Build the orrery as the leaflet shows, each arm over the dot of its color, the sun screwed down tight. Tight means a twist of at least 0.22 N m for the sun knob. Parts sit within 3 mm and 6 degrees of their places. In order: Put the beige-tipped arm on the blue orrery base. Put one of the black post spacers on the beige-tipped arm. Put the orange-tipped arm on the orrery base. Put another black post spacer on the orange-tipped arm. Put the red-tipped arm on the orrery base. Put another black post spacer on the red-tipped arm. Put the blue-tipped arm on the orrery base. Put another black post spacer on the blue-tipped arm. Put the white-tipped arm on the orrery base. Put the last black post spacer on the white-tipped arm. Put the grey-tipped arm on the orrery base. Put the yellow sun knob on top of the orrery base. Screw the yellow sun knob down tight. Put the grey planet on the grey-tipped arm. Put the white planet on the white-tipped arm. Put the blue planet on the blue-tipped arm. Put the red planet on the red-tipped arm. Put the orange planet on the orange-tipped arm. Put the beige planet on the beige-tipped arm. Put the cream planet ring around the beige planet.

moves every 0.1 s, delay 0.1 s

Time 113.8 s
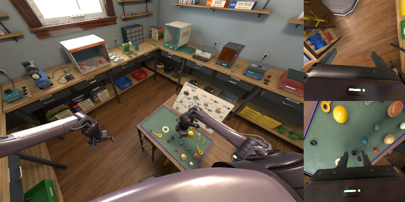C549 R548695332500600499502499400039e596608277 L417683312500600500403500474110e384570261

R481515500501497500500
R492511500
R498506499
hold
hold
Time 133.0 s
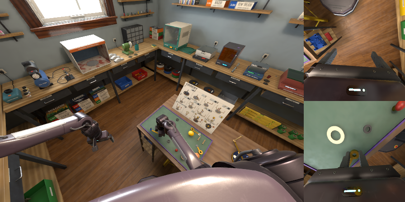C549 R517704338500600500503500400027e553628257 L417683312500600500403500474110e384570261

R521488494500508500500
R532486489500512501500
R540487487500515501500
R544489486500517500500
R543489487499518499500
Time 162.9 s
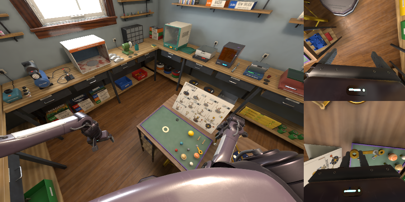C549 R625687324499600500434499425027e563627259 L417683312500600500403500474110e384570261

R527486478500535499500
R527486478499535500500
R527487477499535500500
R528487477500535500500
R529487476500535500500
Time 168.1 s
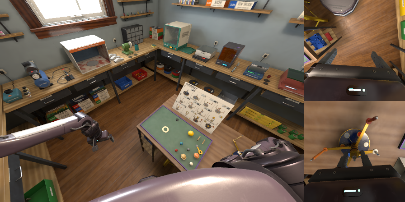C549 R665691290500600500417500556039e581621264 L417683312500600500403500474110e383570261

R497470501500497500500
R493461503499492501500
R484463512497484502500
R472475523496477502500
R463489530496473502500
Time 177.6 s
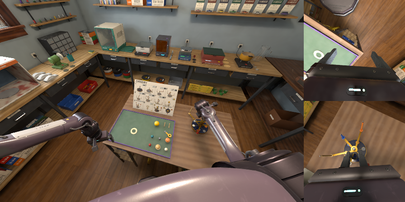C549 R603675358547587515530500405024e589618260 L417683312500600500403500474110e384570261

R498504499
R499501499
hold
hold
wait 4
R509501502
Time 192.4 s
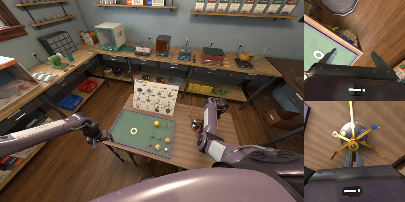C549 R611684354500600500591500542009e563617287 L417683312500600500403500474110e384570261

R499504498
R499504499
R499506499
R499505500
R499502500
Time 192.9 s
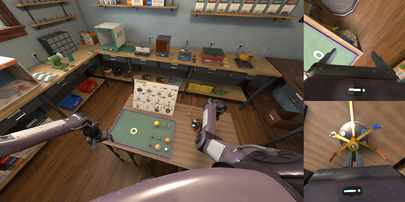C549 R611687354500600500591500542009e562616288 L417683312500600500403500474110e384570261

hold
hold
R499499499500500500514
R499499499500500500512
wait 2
R500499499
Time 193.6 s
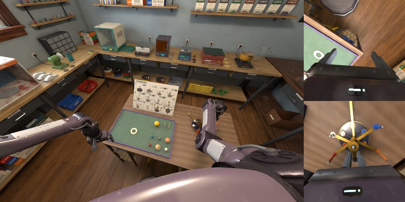C549 R611687354500600500591500542023e562616288 L417683312500600500403500474110e384570261

hold
R500493498500498500539
R499483498500494500500
R494477502501486500500
R485475506501476500500
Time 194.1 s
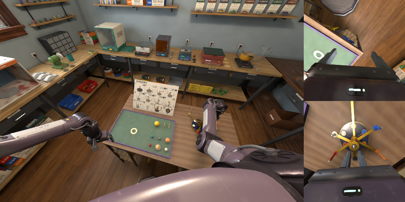C549 R611683354500600500588500548030e564618285 L417683312500600500403500474110e384570261

R475479509500469500500
R470486511499466500500
R469492512500465500500
R469495513500465501500
R469498512500465501500
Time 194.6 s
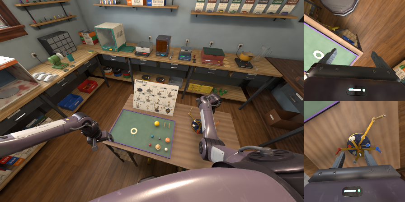C549 R597675360501600500543500590060e564620282 L417683312500600500403500474110e384570261

R471499512500465500500
R472500511501466500500
R472500510501466501500
R472501509500465501500
R472501508500465500500
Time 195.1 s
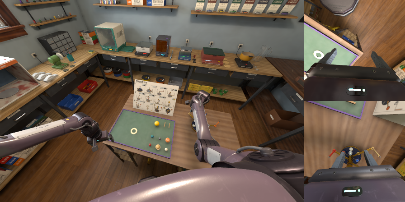C549 R581675367500600500478500597060e559620282 L417683312500600500403500474110e384570261

R471502506500466500500
R472502505501466500500
R472502504501465501500
R472502502500465501500
R472502501500466500500
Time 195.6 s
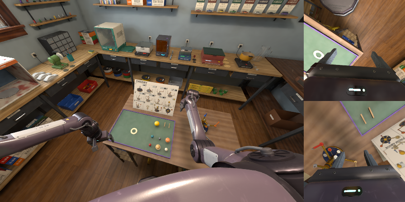C549 R565677371500600500421500562060e555621281 L417683312500600500403500474110e384570261

R471502500500466500500
R471502499500465500500
R471502498500465501500
R471503496500466501500
R471504495501466500500
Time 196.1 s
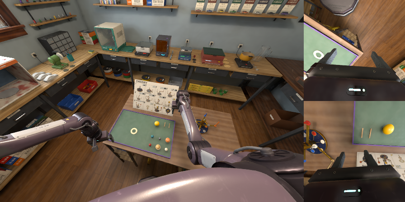C549 R549678371500600499400500499060e551622280 L417683312500600500403500474110e384570261

R471504494501465500500
R470503492500465501500
R469504491500466501500
R469505491500466500500
R469506491500466500500
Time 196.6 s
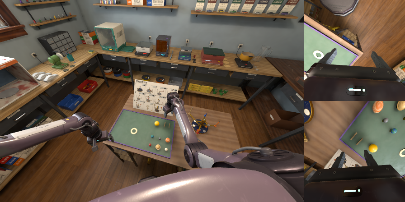C549 R532681368500600500422500437060e548622278 L417683312500600500403500474110e384570261

R468507491500465500500
R467510490500466500500
R469513491500470501500
R476515493500478501500
R486515495500490500500
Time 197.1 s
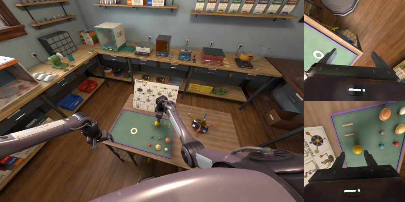C549 R514687363500600500474500404060e545621280 L417683312500600500403500474110e384570261

R494511497
R498505499
R500501499500500501500
hold
hold
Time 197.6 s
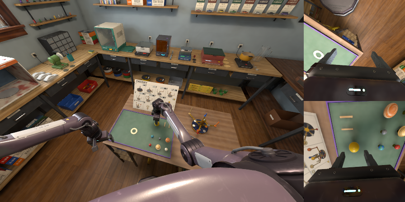C549 R511691362500600500479500402060e545621281 L417683312500600500403500474110e384570261

hold
hold
hold
R502499499
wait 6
R502508499
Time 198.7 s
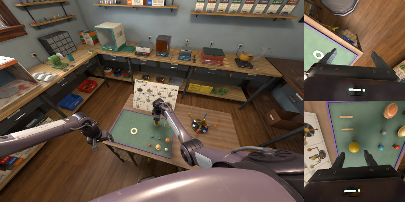C549 R511691362500600500478500402060e545621281 L417683312500600500403500474110e384570261

R502517499
R501522499
R501524499
R501521498
R501515499
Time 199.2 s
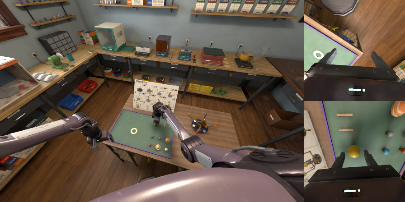C549 R511704362500600499478500402060e546619284 L417683312500600500403500474110e384570261

R501511498
R501507499
R501503499
hold
hold
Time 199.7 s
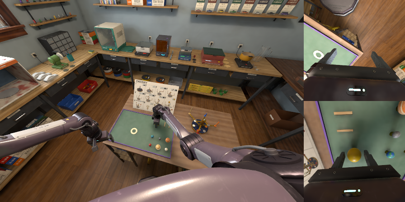C549 R512707362500600500478500402060e545618286 L417683312500600500403500474110e384570261

R501499499500500500460
R501499499500500500460
R501499499500500500460
hold
R501499498500500500460
R501499498501500500460
R501498499501500500490
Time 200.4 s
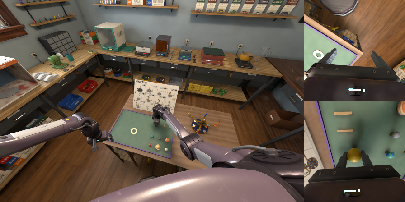C549 R512707362500600500478500402042e545618285 L417683312500600500403500474110e384570261

R501493499500500500490
R501487499500500500490
R505482499500499500500
R512478498500497500500
R527477498499494500500
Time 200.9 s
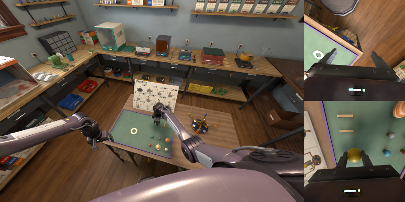C549 R514700362500600500481501402042e548620282 L417683312500600500403500474110e384570261

R540477498499491501500
R547478498500489501500
R550480498500488500500
R550481498500487499500
R549481498500487500500
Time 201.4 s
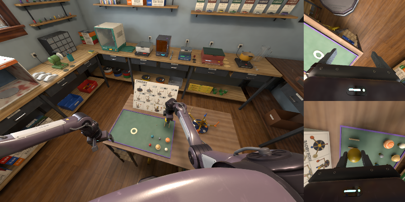C549 R538688362500600500502500400042e554623276 L417683312500600500403500474110e384570261

R549481498499486500500
R549481498499486499500
R549480498500486499500
R549480498500487500500
R550481497500487500500
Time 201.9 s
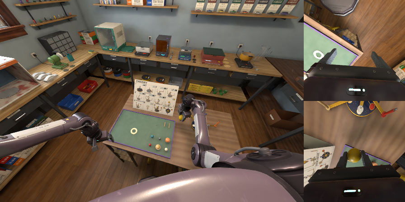C549 R569677361500600500530500405042e556622278 L417683312500600500403500474110e384570261

R550482497500487500500
R549482498500487500500
R549484498500488500500
R548488498500490499500e521491510
R543493498500492499500e525492505
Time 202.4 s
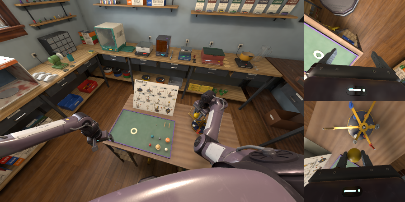C549 R593670360500600500550500413042e563618285 L417683312500600500403500474110e384570261

R530501498500495500500
R517506498
R506505498
R501501498
hold
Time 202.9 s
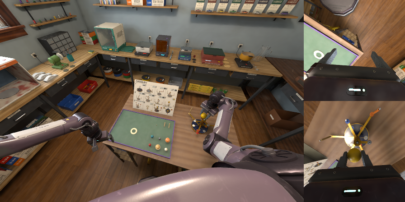C549 R602672360500600500553500415042e570617285 L417683312500600500403500474110e384570261

hold
hold
hold
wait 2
R498498498
hold
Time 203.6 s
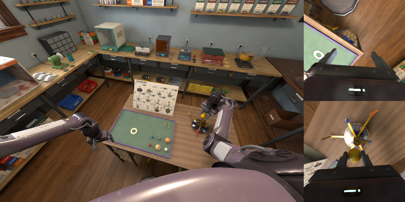C549 R602672360500600500553500415042e570617285 L417683312500600500403500474110e384570261

hold
R499499499
hold
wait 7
R508500499
R516502499
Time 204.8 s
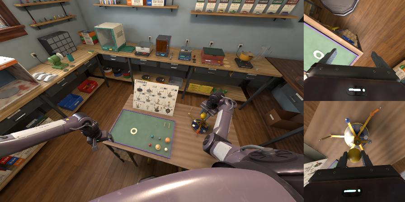C549 R602672360500600500553500415042e571616285 L417683312500600500403500474110e384570261

R517503499
R512505498
R506503498
R501499499
hold
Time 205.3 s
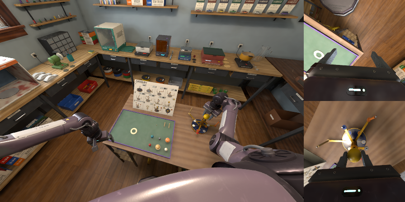C549 R608674360499600500553500415042e576615284 L417683312500600500403500474110e383570261

hold
hold
hold
R500501498
R500504498
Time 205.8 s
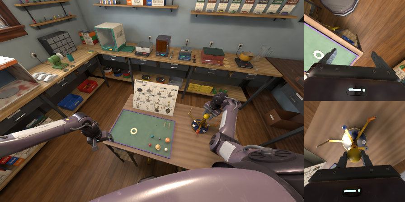C549 R609675360500600500553500415042e577615284 L417683312500600500403500474110e384570261

R500505498
R500504499
R499502499
hold
hold
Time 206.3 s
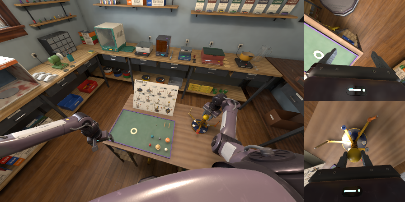C549 R609677360500600500553500415042e578614284 L417683312500600500403500474110e384570261

R500501498
R500503498
hold
hold
hold
R500501499500522499500
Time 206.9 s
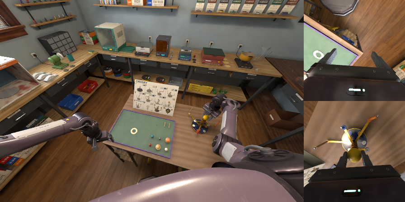C549 R609678360500600500553500415042e579614284 L417683312500600500403500474110e384570261

R500501499500545499500
R500501499500553500500
R500501499500554500500
R500501499500555500500
R500501499500554500500
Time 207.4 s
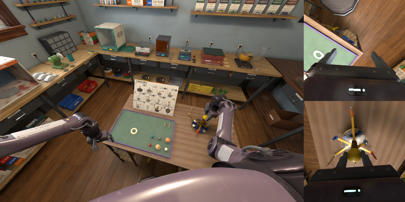C549 R609678360500600500473500404042e573618281 L417683312500600500403500474110e384570261

R500500499501554500500
R500500499501554500500
R500500499500554500500
R500500499501554500500
R500500500501554500500
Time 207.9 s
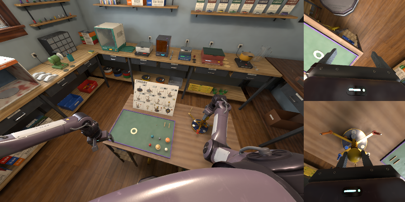C549 R609678360500600500401500484042e569620279 L417683312500600500403500474110e384570261

R500500500500553500500
R500500500500553500500
R500500500500553500500
R501500500500553500500
R501500500500553500500
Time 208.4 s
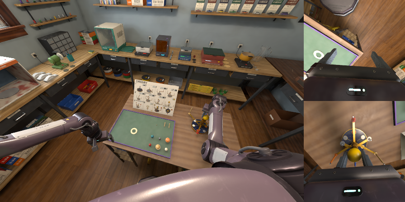C549 R609678360500600500428500569042e567620280 L417683312500600500403500474110e384570261

R501500499500553500500
R501500499500553500500
R501500499500553500500
R501500499500553500500
R501500499500553500500
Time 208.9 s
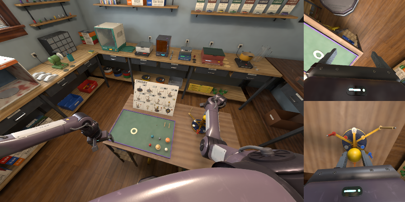C549 R609678360500600500522500598042e566618285 L417683312500600500403500474110e384570261

R501500499500553500500
R501500499500553500500
R501500499500553500500
R500500499500553500500
R500500499500553500500e493487518
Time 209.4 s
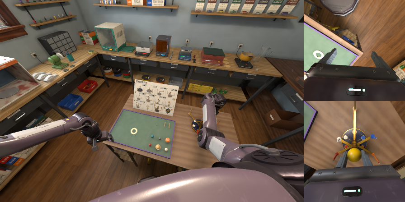C549 R609678360500600500595500532042e564612294 L417683312500600500403500474110e384570261

R500500499500553500500e496493510
R500500499500553500500e498497505
R500500499500553500500e498497504
R500500499500553500500e498497503
R500500499500553500500e497495506
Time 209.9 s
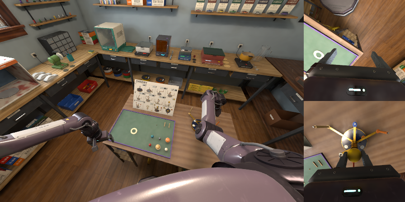C549 R609678360500600500577500436042e563610297 L417683312500600500403500474110e384570261

R500500499500550500514
R500500499500534500511
R500500499500517500500
hold
hold
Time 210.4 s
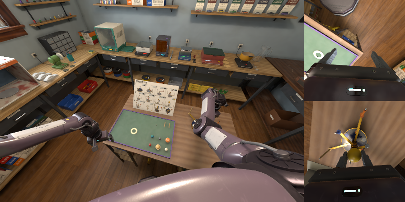C549 R609678360500600500522500403053e561607300 L417683312500600500403500474110e384570261

hold
hold
hold
hold
R500499499500478500500
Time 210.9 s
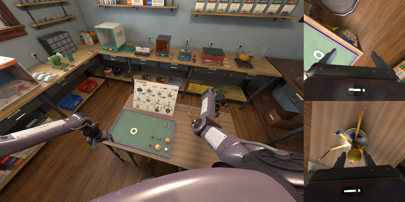C549 R609678360500600500523500403053e561607300 L417683312500600500403500474110e384570261

R500499499500455500500e506510488
R500499499501447500500
R499499498501447500500
R500498498501447500500
R500498498500447500500
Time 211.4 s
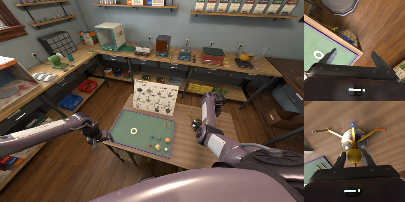C549 R609678360500600500593500462053e564613292 L417683312500600500403500474110e384570261

R500499499500447500500
R499499499501447500500
R499499499501448500500
R499499498500448500500
R500499498500447500500
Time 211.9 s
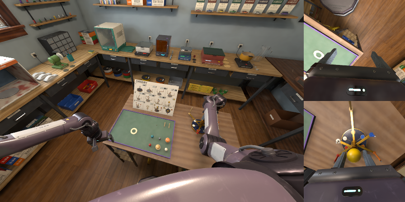C549 R609678360501600500574500567053e567618284 L417683312500600500403500474110e384570261

R500499499500447501500
R500499499500448501500
R500499499501447500500
R499500498501447500500
R499499499500447500500
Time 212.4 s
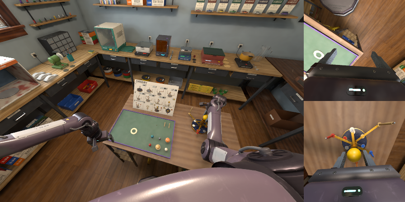C549 R609678360500600500491500600053e567620279 L417683312500600500403500474110e384570261

R500499499500448500500
R500499499500448500500
R500499499500447500500
R500499499500447501500
R500499498500447501500
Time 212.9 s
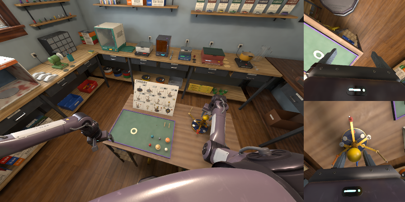C549 R609678360500600500410500544053e569620279 L417683312500600500403500474110e384570261

R499499499500447500500
R499499499500448500500e512493507
R500498499500447500500
R500499498500447500500
R500499499500447501500
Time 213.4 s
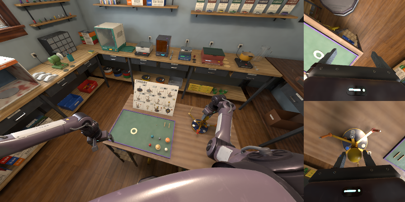C549 R609678360501600500422500438053e574618281 L417683312500600500403500474110e384570261

R499498499500447501500
R499498499500448500500
R499499498500448500500
R500499498500447500500
R500498499500447501500
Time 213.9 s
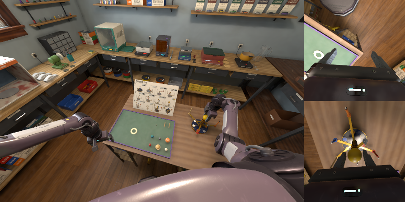C549 R609678360501600500512500401053e583612284 L417683312500600500403500474110e384570261

R500498499500451501493
R499499498500466500500
R499499498500483500500
hold
R499498499500499500493
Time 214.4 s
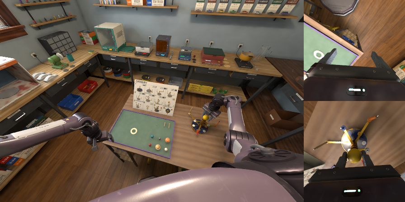C549 R609678360500600500553500415046e589607285 L417683312500600500403500474110e383570261

hold
R499499498501500500493
hold
R499498498500500500493
hold
hold
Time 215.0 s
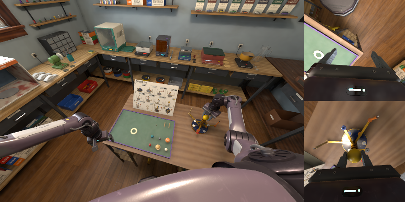C549 R609678360500600500554500416041e589608285 L417683312500600500403500474110e383570261

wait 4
R498498499500523500500e484510500
R499498498500546500500
R499498499501553500500
R499498499500554500500
R498498499500554500500
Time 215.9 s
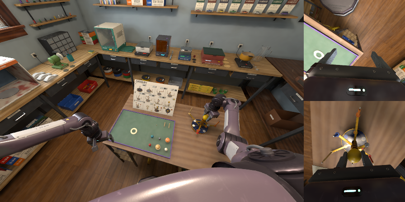C549 R609678360501600500492500400041e580614283 L417683312500600500403500474110e384570261

R498498499501554500500
R499498500501554500500
R499498500501554500500
R499498500501554500500
R499498500501553500500
